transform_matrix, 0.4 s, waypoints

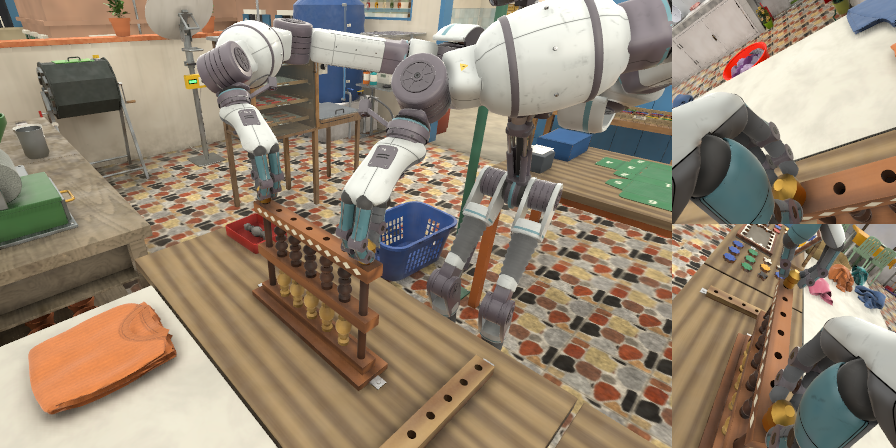R 789 -227 287, 0 -1 -100, 32 95 -1, 22, tips 21 35 153, 34 77 154, 9 77 154. L 817 72 287, 0 1 -100, -99 -16 0, 21, tips 22 -37 153, 34 -79 154, 8 -77 153. Base. Camera 1247 396 623, -65 -59 -49, -67 74 0
right matrix: -0.946 0.323 -0.005 0.789 0.323 0.946 -0.012 -0.227 0.001 -0.013 -1.000 0.287; gripper: 0.022; thumb: 0.021 0.035 0.153; index: 0.034 0.077 0.154; middle: 0.009 0.077 0.154
left matrix: 0.160 -0.987 -0.002 0.817 -0.987 -0.160 0.007 0.072 -0.007 0.000 -1.000 0.287; gripper: 0.021; thumb: 0.022 -0.037 0.153; index: 0.034 -0.079 0.154; middle: 0.008 -0.077 0.153
base: 0.000 0.000 0.000

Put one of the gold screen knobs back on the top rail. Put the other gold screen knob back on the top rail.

right matrix: -0.635 0.773 0.005 0.787 0.773 0.635 0.000 -0.226 -0.003 0.004 -1.000 0.285; gripper: 0.007; thumb: 0.024 0.064 0.143; index: 0.031 0.063 0.149; middle: 0.008 0.064 0.148
left matrix: -0.379 -0.925 -0.003 0.817 -0.925 0.379 -0.001 0.073 0.002 0.002 -1.000 0.285; gripper: 0.006; thumb: 0.026 -0.068 0.141; index: 0.031 -0.062 0.148; middle: 0.008 -0.063 0.148
